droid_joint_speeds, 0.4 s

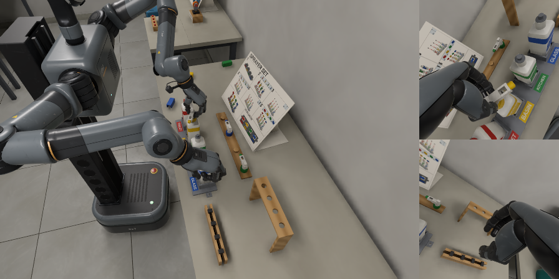R joints 100 129 -100 127 92 -52 20, 470 -469 1084, 0 0 -100, 100 0 0, 28, tips 16 24 123, 26 69 124, 6 69 124, -13 40 66. L joints 112 40 -104 124 75 -57 95, 439 -76 963, -24 9 -97, -93 28 25, 13, tips 17 -32 123, 25 -61 125, 6 -61 124, -13 -40 60. Torso joints 645. Base. Camera 450 -871 1720, 5 64 -76, 100 -8 0

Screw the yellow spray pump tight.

[0.00, 0.00, 0.00, 0.00, 0.00, 0.00, 0.00, 0.71, 0.000, 0.000, 0.000, 0.000, 0.000, 0.000, 0.000, 0.000, 0.000, 0.000, 0.000, 0.000, -0.13, 0.14, 0.09, -0.11, 0.48, 0.58, -2.31, 1.00, 0.000, 0.000, 0.000, 0.000, 0.000, 0.000, 0.000, 0.000, 0.000, 0.000, -0.001, -0.004, 0.000, 0.000, 0.000, 0.000]
